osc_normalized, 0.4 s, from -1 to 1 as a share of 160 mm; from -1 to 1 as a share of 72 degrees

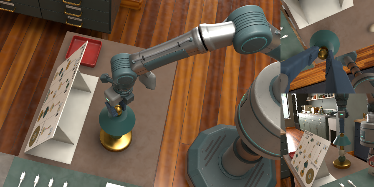R 510 467 1032, -1 0 -100, -26 -97 0, 25. Base. Camera 187 976 2241, 22 -43 -88, -81 -58 8

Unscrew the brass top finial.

[0.034, 0.004, -0.005, -0.001, -0.003, 0.352, 0.19, 0.000, 0.000, 0.000]
